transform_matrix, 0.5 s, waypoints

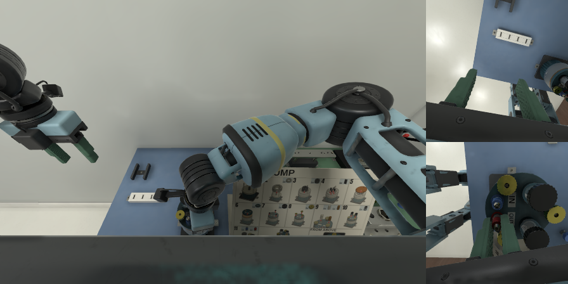R 238 42 165, -2 10 -99, 98 22 0, 13. L 327 330 329, 0 0 -100, 2 -100 0, 60. Base. Head 0 46. Camera 93 -1 622, 70 0 -72, 0 -100 0
right matrix: -0.220 0.975 -0.021 0.238 0.970 0.221 0.099 0.042 0.101 0.001 -0.995 0.165; gripper: 0.013
left matrix: 1.000 0.017 0.002 0.327 0.017 -1.000 -0.001 0.330 0.002 0.001 -1.000 0.329; gripper: 0.060
base: 0.000 0.000 0.000
head: 0.000 0.800

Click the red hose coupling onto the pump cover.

right matrix: -0.219 0.975 -0.024 0.238 0.971 0.220 0.096 0.042 0.099 -0.002 -0.995 0.150; gripper: 0.000
left matrix: 1.000 0.017 0.001 0.327 0.017 -1.000 -0.001 0.331 0.001 0.001 -1.000 0.328
